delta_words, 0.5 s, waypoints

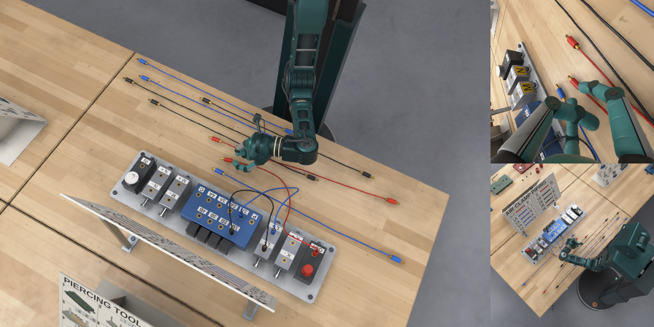R -2 1187 612, -65 74 14, 72 67 -17, 30, tips 0 29 107, 17 10 152, -18 10 152. Base. Camera 1233, 2 90 44, 100 -2 0

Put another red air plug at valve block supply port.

R left 21 down 28 away 5 tipaway 1 close 1t500500500i500500500m500500500 B500500500
